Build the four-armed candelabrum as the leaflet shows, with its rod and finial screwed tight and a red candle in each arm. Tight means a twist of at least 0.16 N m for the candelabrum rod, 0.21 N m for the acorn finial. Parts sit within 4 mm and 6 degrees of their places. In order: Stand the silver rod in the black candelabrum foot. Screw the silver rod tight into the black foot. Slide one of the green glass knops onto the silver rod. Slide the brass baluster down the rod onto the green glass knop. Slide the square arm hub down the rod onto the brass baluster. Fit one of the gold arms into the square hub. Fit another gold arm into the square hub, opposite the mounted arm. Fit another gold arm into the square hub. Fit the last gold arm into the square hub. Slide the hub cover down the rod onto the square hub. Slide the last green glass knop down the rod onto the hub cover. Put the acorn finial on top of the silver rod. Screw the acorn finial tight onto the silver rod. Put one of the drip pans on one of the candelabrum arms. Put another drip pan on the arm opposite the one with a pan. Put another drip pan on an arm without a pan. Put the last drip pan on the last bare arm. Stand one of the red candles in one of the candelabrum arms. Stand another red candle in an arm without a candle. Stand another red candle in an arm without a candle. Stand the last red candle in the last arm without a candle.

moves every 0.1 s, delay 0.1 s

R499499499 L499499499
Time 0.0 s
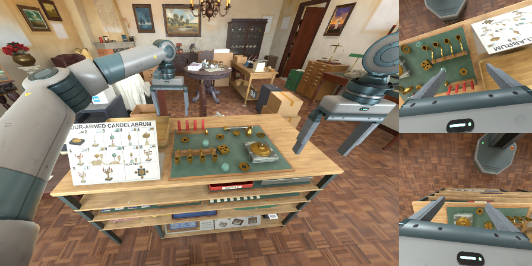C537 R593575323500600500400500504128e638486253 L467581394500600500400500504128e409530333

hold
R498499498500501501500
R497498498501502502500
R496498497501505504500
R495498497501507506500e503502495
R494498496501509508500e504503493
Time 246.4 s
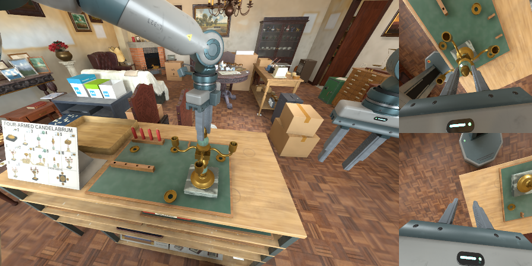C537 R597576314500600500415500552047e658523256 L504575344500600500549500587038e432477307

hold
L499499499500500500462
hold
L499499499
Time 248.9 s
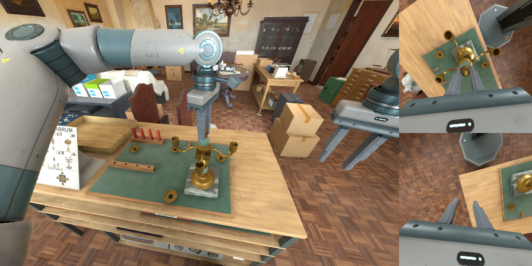C537 R598576314500600500415500552047e658523256 L504575344500600500446500416025e420511329

L500500498500569500500
L500500498500569500500e502520508
L500500498500569500500
L500500498500569500500
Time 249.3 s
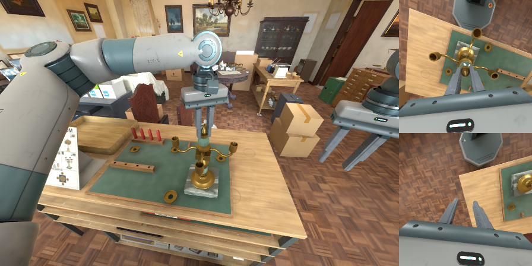C537 R598577314500600500415500552047e658523256 L504575344500600501402500478025e420518332

L499500498500569500500
L499500498500569500500e503517506
L499500498500569500500
L499500498500568500500
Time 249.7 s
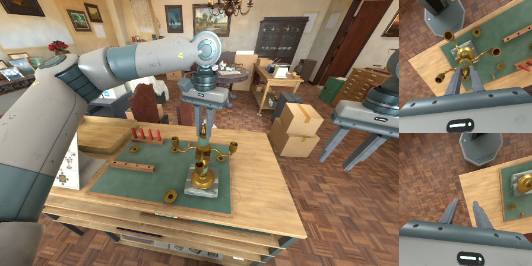C537 R598577314500600500415500552047e658523256 L504575344500600500416500554025e421524334

L499500498500557500500
L499500498500536500500
hold
hold
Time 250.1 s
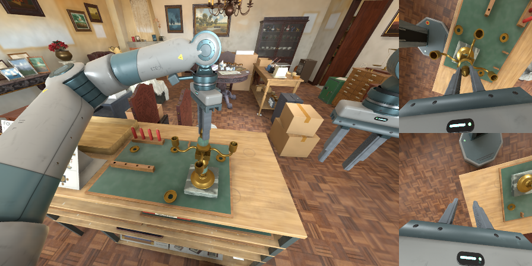C537 R598576314500600500415500552047e658523256 L504575344500600500467500594025e421528336

hold
hold
L498500498500500500514
L498500498500500500513
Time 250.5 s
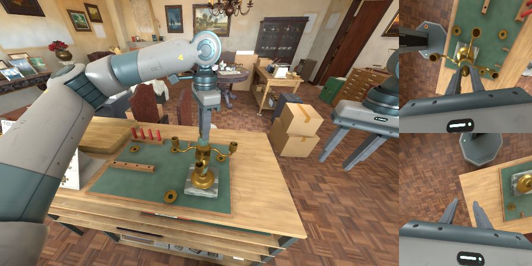C537 R598576314500600500415500552047e658523256 L504575344500600500471500596025e422529336

hold
L499499499
L499499499500496500500
L499499499500477500500
L499499499500454500500
